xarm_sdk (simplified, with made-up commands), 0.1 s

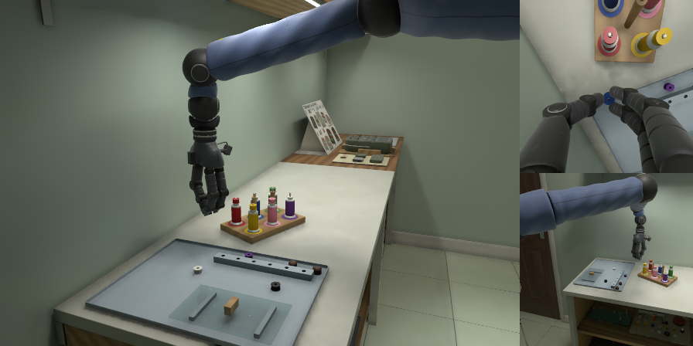R 899 -551 102, 2 -1 -100, -89 45 -2, 7, tips 0 -15 177, 15 14 178, -15 15 178. Base. Camera 408 299 450, 36 -90 -26, -93 -37 -1
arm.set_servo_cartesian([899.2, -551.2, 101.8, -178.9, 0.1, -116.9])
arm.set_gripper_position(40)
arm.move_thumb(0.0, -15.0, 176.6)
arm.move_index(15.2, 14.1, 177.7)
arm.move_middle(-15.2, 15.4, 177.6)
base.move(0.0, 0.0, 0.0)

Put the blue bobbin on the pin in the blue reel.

arm.set_servo_cartesian([879.0, -595.5, 125.3, -179.1, -0.2, -116.7])
arm.set_gripper_position(0)
arm.move_thumb(0.0, -9.0, 174.4)
arm.move_index(15.2, 9.6, 176.1)
arm.move_middle(-15.2, 10.8, 176.0)
